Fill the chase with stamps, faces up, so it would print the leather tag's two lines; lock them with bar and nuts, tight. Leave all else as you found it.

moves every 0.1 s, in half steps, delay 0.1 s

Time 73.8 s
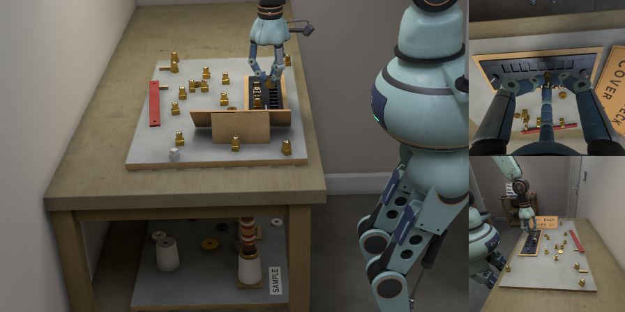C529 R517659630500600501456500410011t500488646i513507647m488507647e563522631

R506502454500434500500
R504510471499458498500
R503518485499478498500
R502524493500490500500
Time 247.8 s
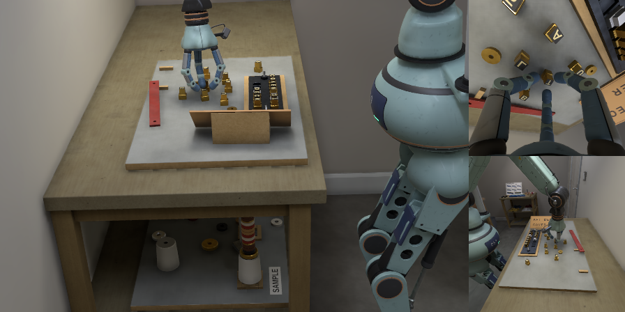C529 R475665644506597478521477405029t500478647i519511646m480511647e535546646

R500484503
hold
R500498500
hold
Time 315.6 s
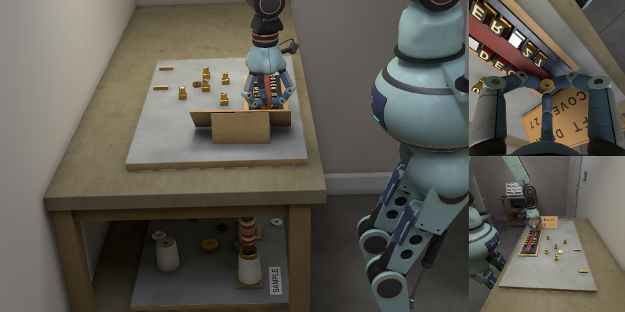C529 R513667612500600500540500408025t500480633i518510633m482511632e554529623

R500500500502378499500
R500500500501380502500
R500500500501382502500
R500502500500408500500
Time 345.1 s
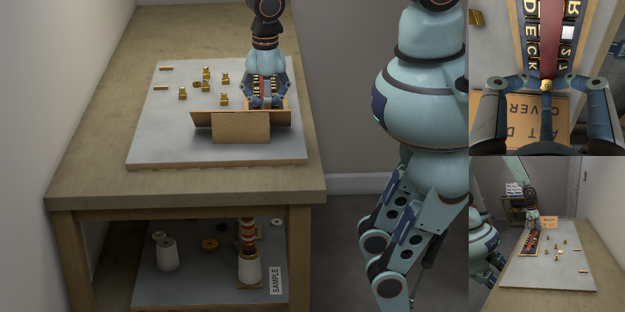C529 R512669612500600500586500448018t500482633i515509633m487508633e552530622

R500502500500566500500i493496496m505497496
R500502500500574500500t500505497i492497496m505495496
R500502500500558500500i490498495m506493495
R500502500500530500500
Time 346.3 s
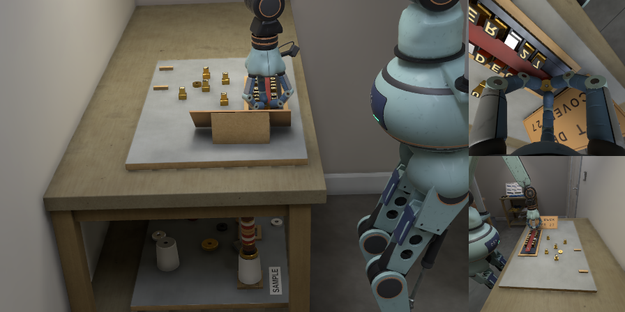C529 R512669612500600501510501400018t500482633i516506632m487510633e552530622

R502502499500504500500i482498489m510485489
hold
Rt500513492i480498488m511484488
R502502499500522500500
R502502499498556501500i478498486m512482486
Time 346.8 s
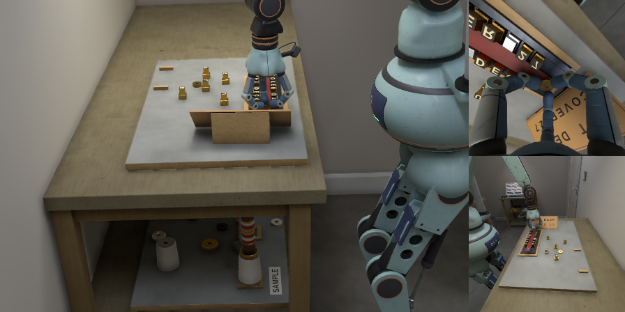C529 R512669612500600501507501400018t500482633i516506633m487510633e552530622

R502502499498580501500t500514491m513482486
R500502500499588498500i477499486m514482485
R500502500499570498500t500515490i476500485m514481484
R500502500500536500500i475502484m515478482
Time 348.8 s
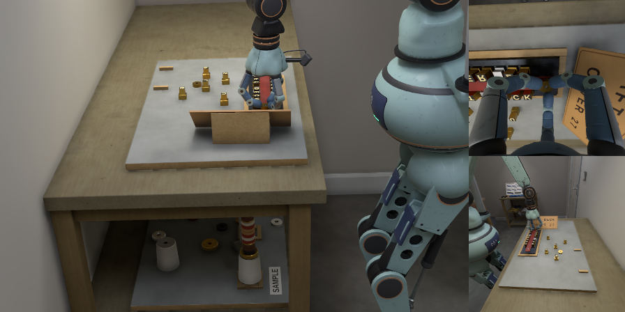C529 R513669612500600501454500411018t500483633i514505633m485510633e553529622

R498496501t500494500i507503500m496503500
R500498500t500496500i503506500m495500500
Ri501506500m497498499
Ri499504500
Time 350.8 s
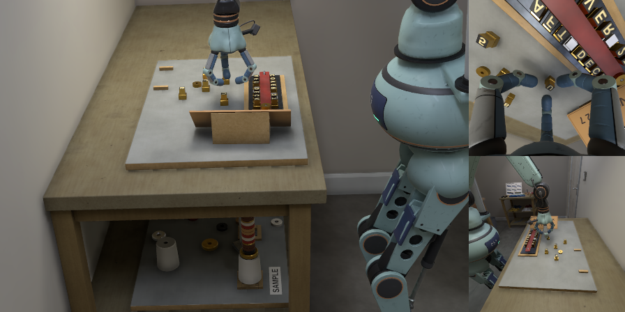C529 R487664644501600500527500404034t500475633i522513633m478512633e543537640

R431506586501442502500
R440512575501450502500
R452518561501458502500
R469522538501472502500
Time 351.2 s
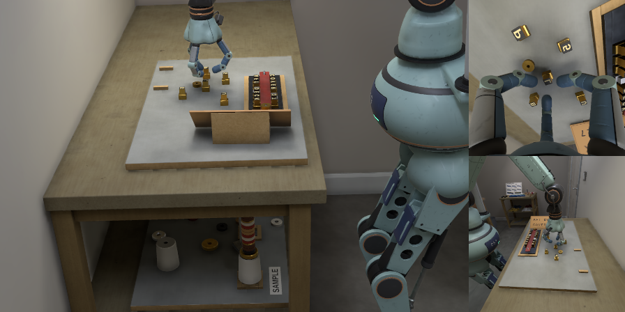C529 R473666661501600499562499422034t500475633i522513633m478512633e535547648

R484524518501486502500
R494518505
R498510501
hold
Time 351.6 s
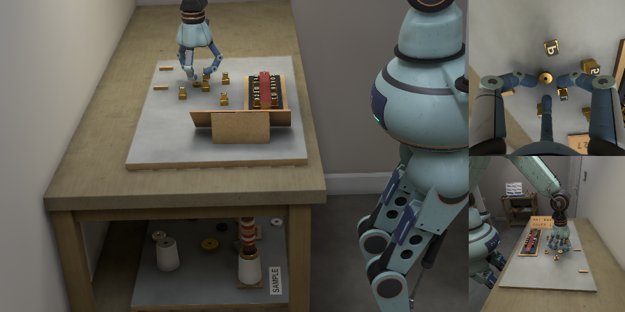C529 R470670665500600500570500428034t500475633i522513633m478512633e533550650

R500502500
hold
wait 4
R500504500
R497510500
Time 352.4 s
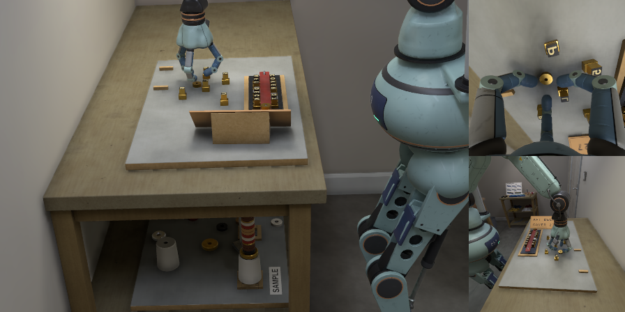C529 R470671665500600500570500428034t500475633i522513633m478512633e533550650

R497516500
R498518501
R500518500
R500516500
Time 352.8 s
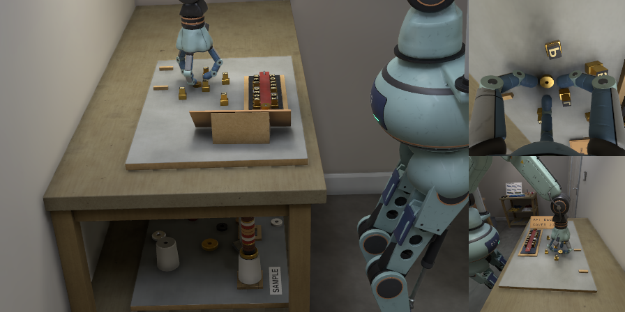C529 R469674665500600500570500428034t500475633i522513633m478512633e531553650

R500512500
R500506500
R500502500
hold
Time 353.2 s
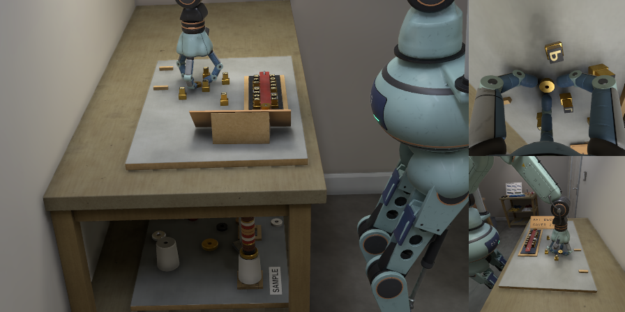C529 R469676665500600500570500428034t500475633i522513633m478512633e531554650

Rt500506500i496497500m505498500
hold
Ri496498500
Rt500504500i495498500m504497500
Ri495498500m504497500
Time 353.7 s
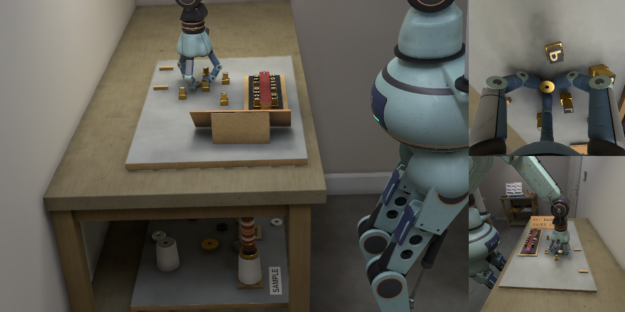C529 R469676665500600500570500428024t500481633i518510633m482511633e531554650

Rt500503500i496497500m504497500
Rt500499500i500500499m502499500
Rt500501498i497498498m503499498
R500502500t500503497i495498496m505498496
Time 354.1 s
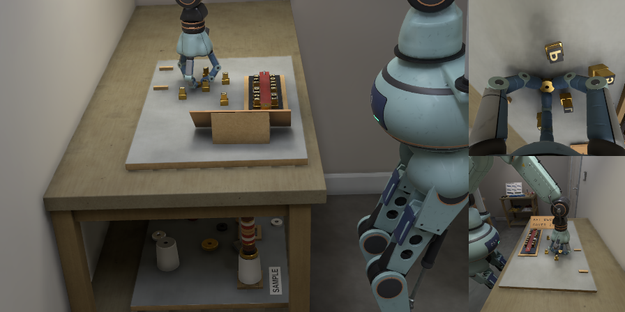C529 R469676665500600500570500428020t500482633i516509633m485508633e531553650

hold
Ri496498498m504498498
hold
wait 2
R500490500
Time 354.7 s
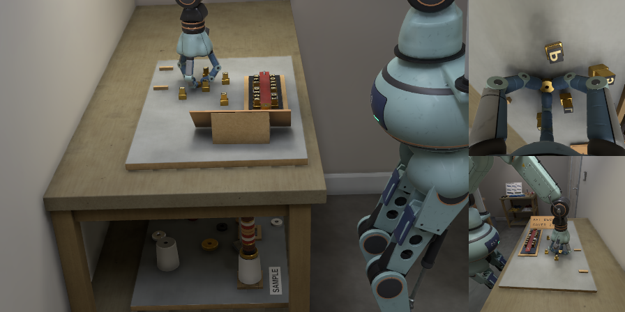C529 R469676665500600500570500428018t500483632i515509632m485508632e531554650

R500474500
R500452500
R502438499
R507440499
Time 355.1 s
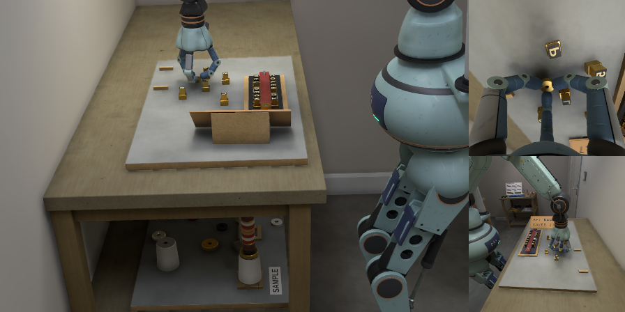C529 R469671665500600500570500428018t500483632i515509632m486508633e533550650

R516450500502498499500
R537472501502494499500
R564490499500490500500
R588498500500486500500
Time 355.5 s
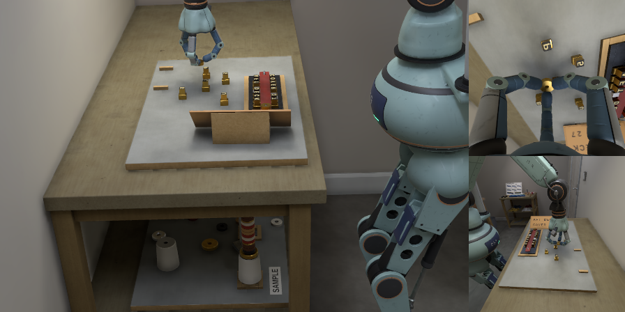C529 R475660665500600501572500430018t500483632i515509632m486508633e541540648

R604500500499482498500
R611500499499482498500t500502499m504497497
R610500498502482499500t500503499i496497498
R598500499502484499500i495497497m505496496
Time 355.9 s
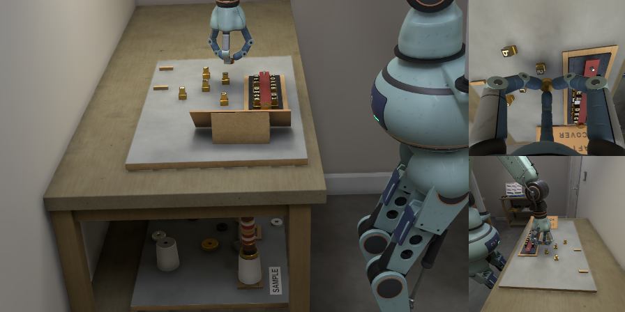C529 R498660665499600500580500440018t500483632i515508632m485508633e553530648

R580500499499488498500m505497497
R554500499499492498500i496498498m504497497
R530500501500494497500t500502499i497498498m504498497
R513500500
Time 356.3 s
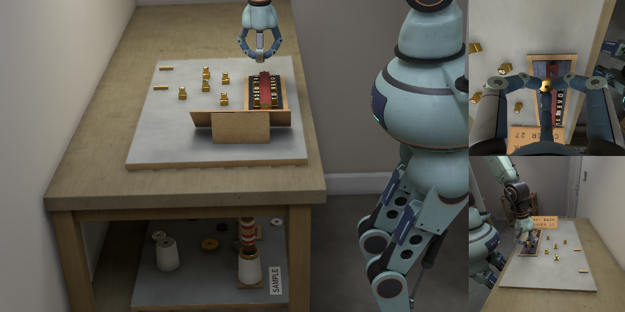C529 R513660664499600500585500447018t500483633i515508633m485508632e559525648

R502500499
hold
hold
hold
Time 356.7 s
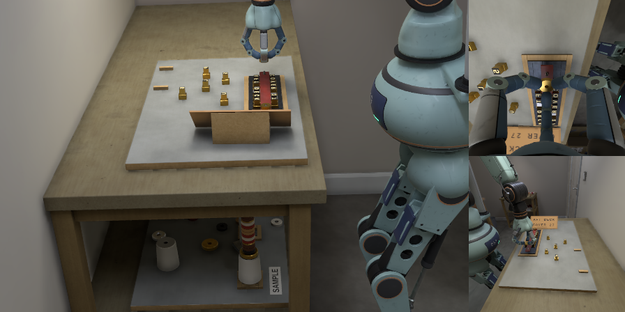C529 R514660664500600500585500448018t500483633i515508633m485508632e559525647

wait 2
R500506500
R500512500
R500518500
R500520500
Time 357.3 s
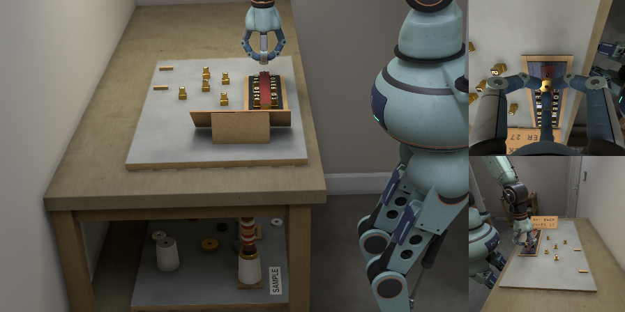C529 R514662664500600500585500448018t500483633i515508633m485508632e559526648

R500520500
R500518500
R502514499
R500508500
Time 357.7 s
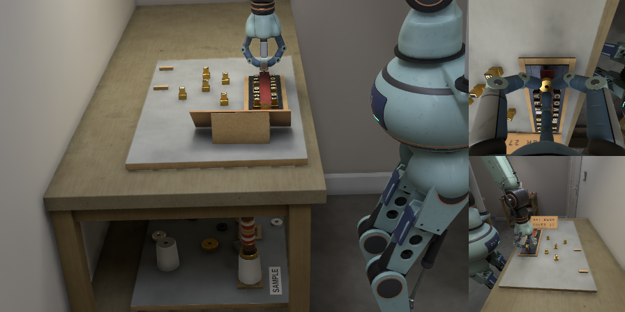C529 R514666664501600500585499448018t500483633i515508633m485508632e555529649

R500504500
hold
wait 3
Rm503497498
hold
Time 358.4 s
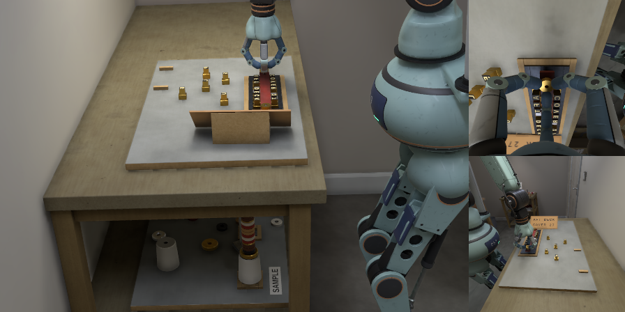C529 R514667664500600500585500448018t500483633i515508633m485508632e555529649

hold
hold
R500502500
R500504500
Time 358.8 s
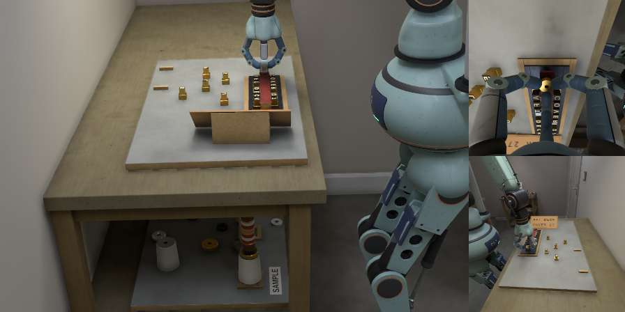C529 R514667664500600500585500448018t500482633i515508632m485508632e554529649

R500506500
R500506500
R500506500
Rt500503498i496497497m504497498
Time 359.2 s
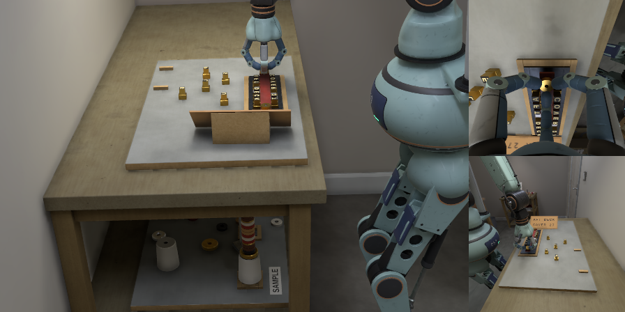C529 R514668664500600500585500448018t500483633i515508632m485507632e554529649

Rt500504498i495497497m504497497
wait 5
R500504500500546500500
R500504500498594501500
R500504500498612501500
R500504500500614500500
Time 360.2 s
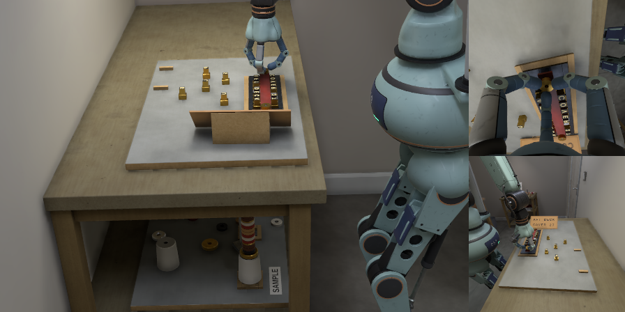C529 R514668664500600500555500417018t500483633i515508632m485507632e554529649

R499504498499616498500
R500504500497614500500
R500504500498612501500
R500502500500612500500
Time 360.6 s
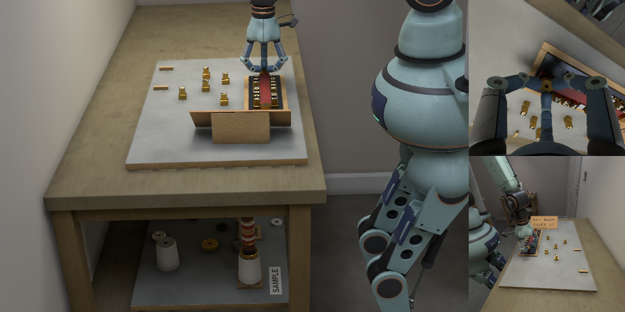C529 R514668664500600500474500403018t500483632i515508632m485507632e554529649

R500502500498614501500
R500504500498614501500
R500504500497612500500
R500502500497612500500
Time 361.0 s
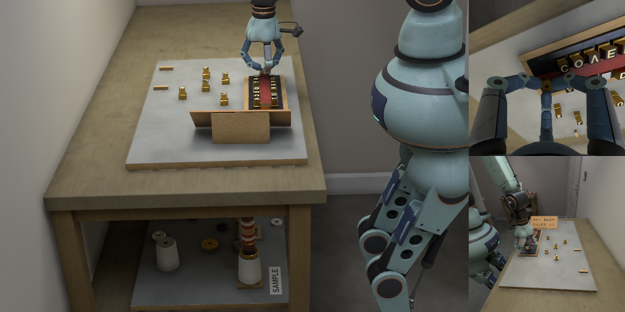C529 R514668664500600500416500446018t500483632i515508632m485507632e554529649

R500502500498614501500i495496497
R500502500500614500500
R500502500499612498500
R500502500498612501500
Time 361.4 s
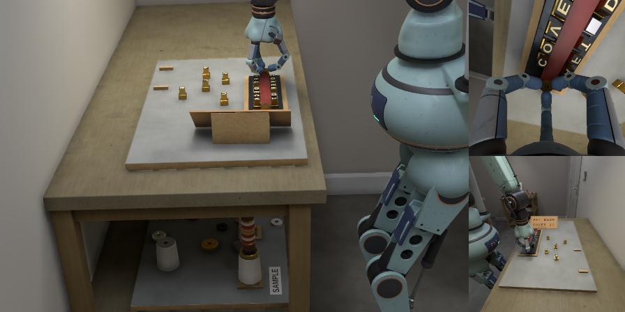C529 R514668664500600500407500536018t500483632i515508632m485507632e554530649

R502502499498614501500
R502502499498614501500
R500502500498614501500
R499502498500612500500
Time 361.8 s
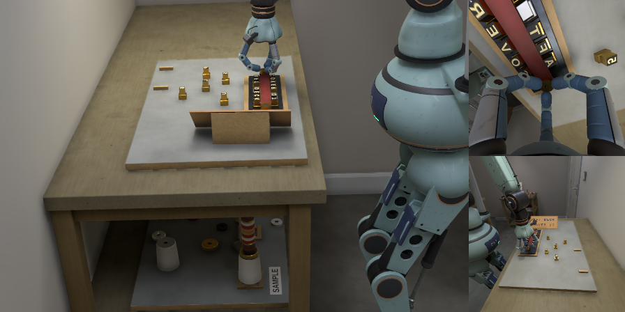C529 R514668665500600500465500594018t500483632i515508632m485508632e554529649

R499502498500612500500
R500502500498612501500
R500502500498614501500
R500502500498614501500
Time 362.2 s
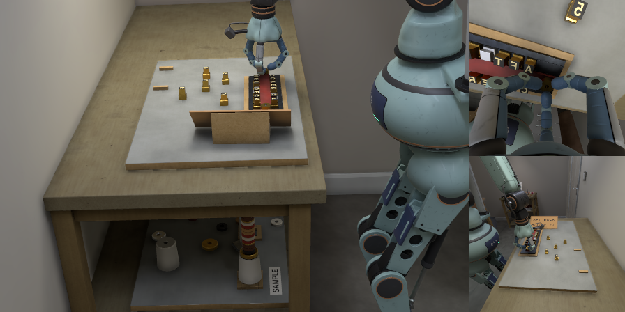C529 R514668664500600500536500593018t500483633i515508632m485508632e554529649

R499502498500612500500
R499502498499612498500
R500502500498612501500
R500502500498604501500
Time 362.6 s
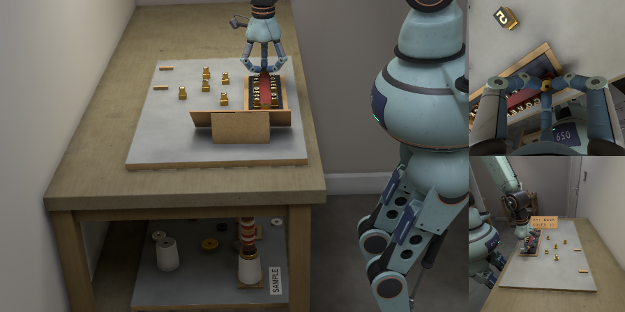C529 R514668664500600500597500524018t500483633i515508632m485508632e554529649

R500502500500564500500
R499502498500524500500i495495496m504498498
hold
hold
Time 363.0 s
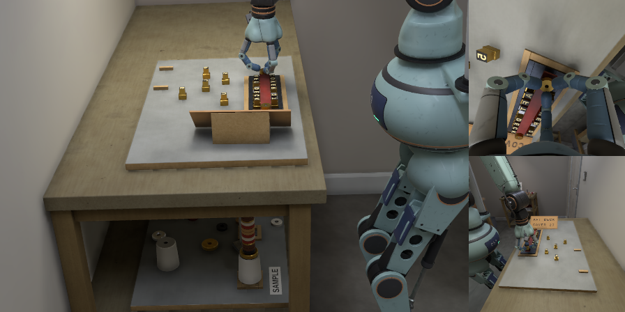C529 R514668664500600500599500484018t500483633i515508632m486508632e554529649

Rt500503498i496496497
R500502500t500501499i499499499m501499499
Rt500499500i501501500m499501500
Rt500497500i503502500m497502500
hold
Ri502501500m498501500
hold
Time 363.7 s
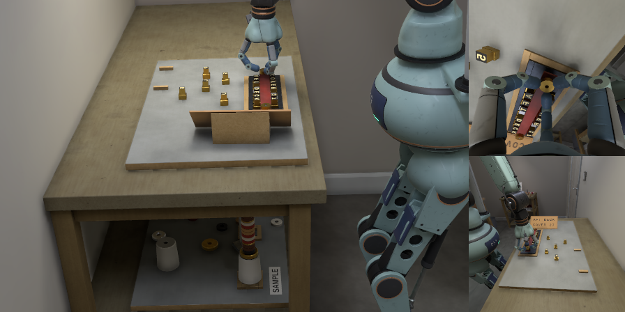C529 R514668664500600500599500485024t500480633i518510632m483509632e554530649

R500498500m499501500
R500494500500492500500
R500496500500454500500m499501501
R500498500502412499500
R500500500502392499500
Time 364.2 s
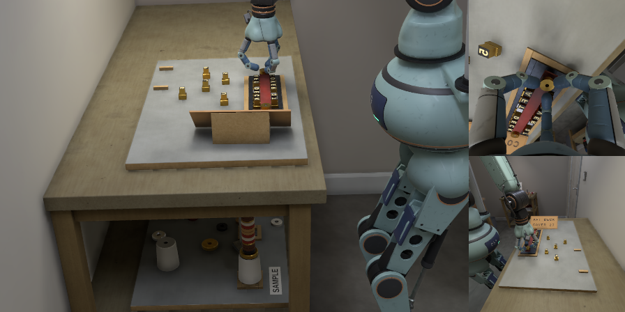C529 R514668664500600500600500508025t500480633i518510632m482510632e554529649

R500500500502388499500i500501500
R500500500500388500500
R500500500500388500500
R500500500502390499500
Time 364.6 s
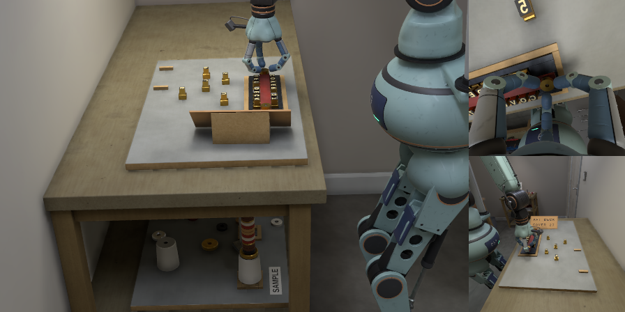C529 R514668664500600500569500573025t500480633i518510632m482510633e554529649

R500500500502388499500
R500500500500386500500
R500500500500388500500
R500500500502390499500
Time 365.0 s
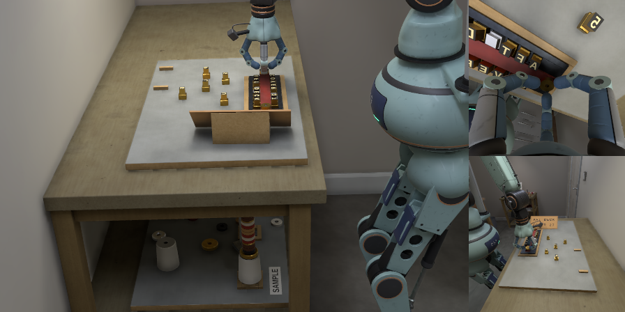C529 R514667664500600500481500598025t500480633i518511632m482510633e554529649

R500500500502390499500
R500502500500390500500
R500500500500390500500
R500500500500386500500
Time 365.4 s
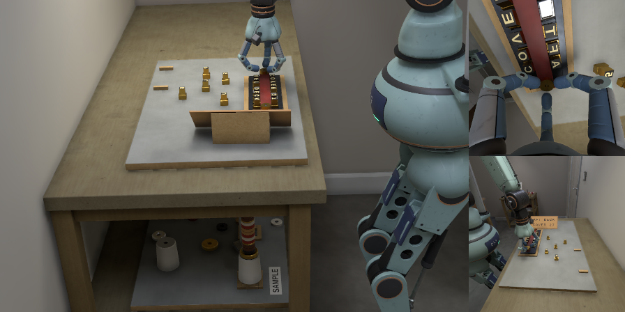C529 R514668664500600500421500562025t500480633i518511632m482510633e554529649

R500500500502388499500
R500500500502388499500
R500500500500390500500
R500500500500388500500
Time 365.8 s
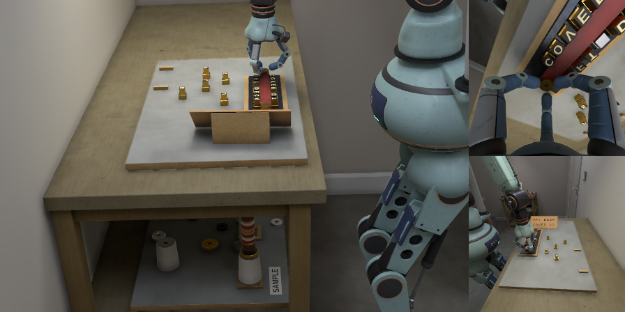C529 R514668664500600500402500482025t500480633i518511632m482510633e554529649

R500500500503390500500
R500500500503388500500
R500500500502388499500
R500500500500388500500
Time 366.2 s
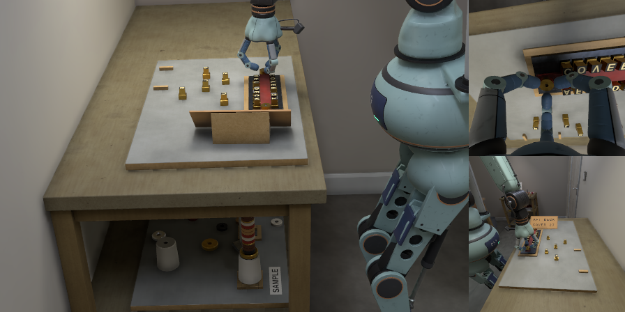C529 R514668664500600500447500415025t500480633i518511632m482510633e554529649

R500500500500388500500
R500500500502388499500
R500500500502390499500
R500500500500388500500
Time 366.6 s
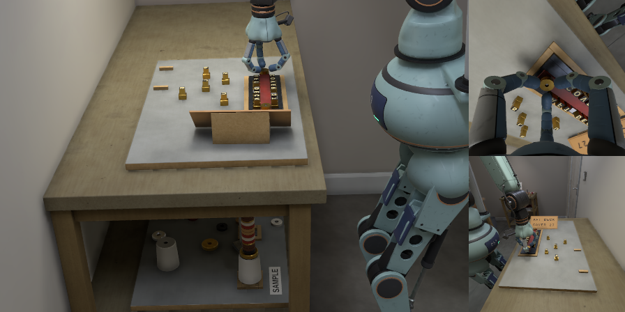C529 R514668664500600500537500407025t500480633i518511632m482510633e554529649

R500500500501396502500
R500502500501436502500
R502504499t500505500i496498500m505498500
R500504500500496500500
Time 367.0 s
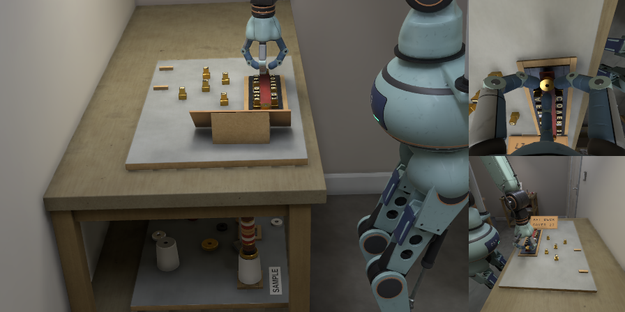C529 R514668664500600500583500445025t500480633i518511632m482510633e554529649

Ri496498500m505497500
Rt500499500i496497500m505497500
Rt500500499i499499499m502498498
Rt500503498i496497497m505497496
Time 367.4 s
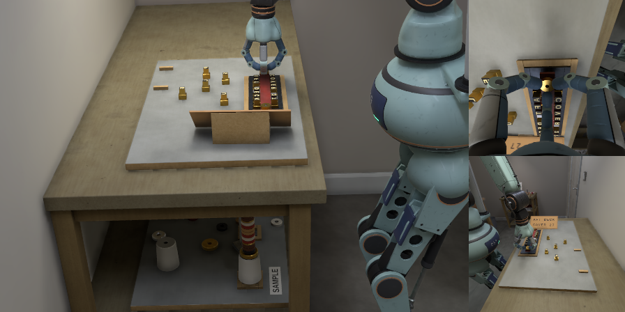C529 R514668664500600500584500445018t500483633i515509633m486508634e554529649

R500502500500510500500
R500502500500550500500
R500502500499594498500t500504498i495497497m505497497
R501502502497616500500m504497497
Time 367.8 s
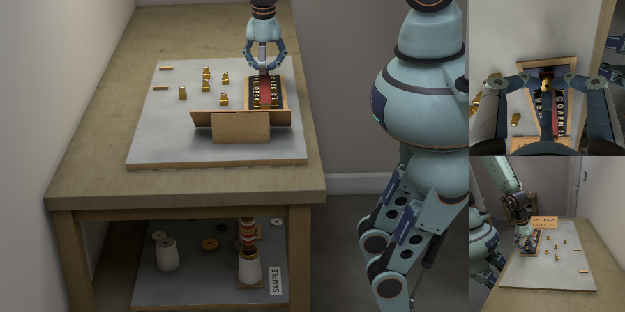C529 R514668664500600500567500426018t500483633i515508633m486508633e554530649

R501502502498620501500m505497497
R500502500500622500500
R502502499499620498500
R502502499497620500500
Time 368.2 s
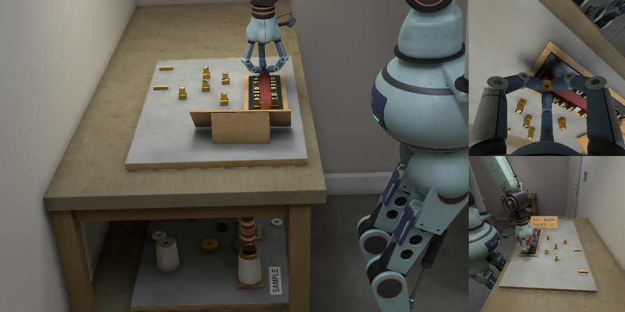C529 R514668664500600500484500401018t500483632i515508633m486508633e554530649

R502502499498618501500
R502502499498622501500
R502502499498620501500
R502502499499622498500
